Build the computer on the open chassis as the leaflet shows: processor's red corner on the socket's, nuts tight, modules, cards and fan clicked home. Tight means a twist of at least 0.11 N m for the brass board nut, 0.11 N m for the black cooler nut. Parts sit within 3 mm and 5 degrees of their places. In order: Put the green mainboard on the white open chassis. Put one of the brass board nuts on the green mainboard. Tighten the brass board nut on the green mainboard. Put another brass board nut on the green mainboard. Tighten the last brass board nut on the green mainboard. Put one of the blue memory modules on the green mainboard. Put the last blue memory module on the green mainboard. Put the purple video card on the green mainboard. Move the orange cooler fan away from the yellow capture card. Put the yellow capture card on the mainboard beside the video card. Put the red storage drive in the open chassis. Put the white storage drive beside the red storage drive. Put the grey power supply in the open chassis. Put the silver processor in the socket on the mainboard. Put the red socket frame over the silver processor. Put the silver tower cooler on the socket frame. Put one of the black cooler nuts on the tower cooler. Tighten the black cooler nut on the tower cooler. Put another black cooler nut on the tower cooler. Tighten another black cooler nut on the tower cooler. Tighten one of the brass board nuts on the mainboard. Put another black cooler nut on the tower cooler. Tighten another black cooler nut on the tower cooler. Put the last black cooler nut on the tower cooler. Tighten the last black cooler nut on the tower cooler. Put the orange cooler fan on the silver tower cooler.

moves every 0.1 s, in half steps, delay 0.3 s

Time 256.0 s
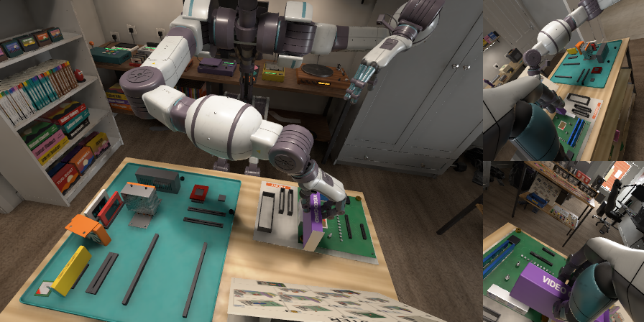C542 R568635345500600502598500482024t522536653i534580654m509581654e439580399 L608579425500600500575500567119t521512652i534373655m509371655e679564533

R603496523e588496499
R595498523e583496503
R575508518499502498500e565502506
R553520513e548508507
R524528506
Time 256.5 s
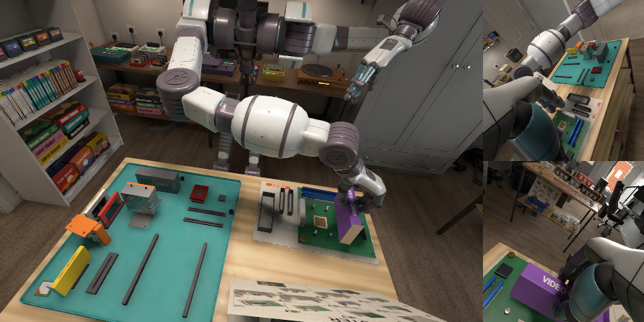C542 R597636351500600502598500482024t522536653i534580654m509581654e464579397 L609579425500600500575500567119t521512652i534373655m509371655e679564533

R506524501
R496516498
hold
hold
hold
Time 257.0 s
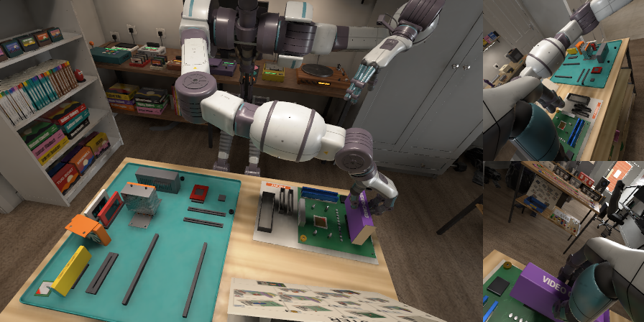C542 R607642354501600502598500481024t522536653i534580654m509581654e476581398 L609579425500600500575500567119t521512652i534373655m509371655e679564533

hold
R500502500498498501500
R498506501
R498508501498498501500
R499508498
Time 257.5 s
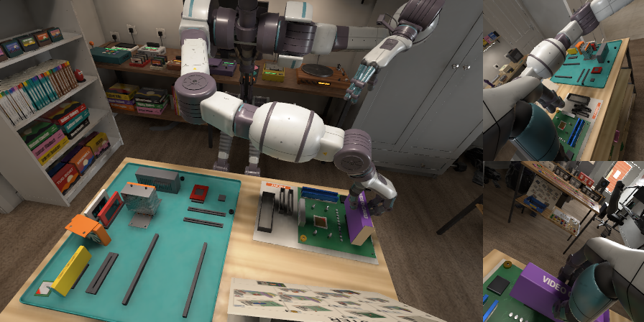C542 R606642354501600502598499481024t522536653i534580654m509581654e475582398 L609579425500600500575500567119t521512652i534373655m509371655e679564533

R500508500
R500508500
R500508500
R498512501501500502500
R498516501
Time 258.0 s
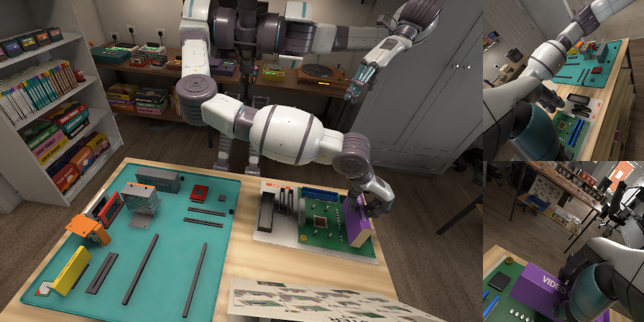C542 R606645353500600501598500483024t522536653i534580654m509581654e476583399 L609579425500600500575500567119t521512652i534373655m509371655e679564533

R500510500
R500514500
R500518500
R500520500
R500522500
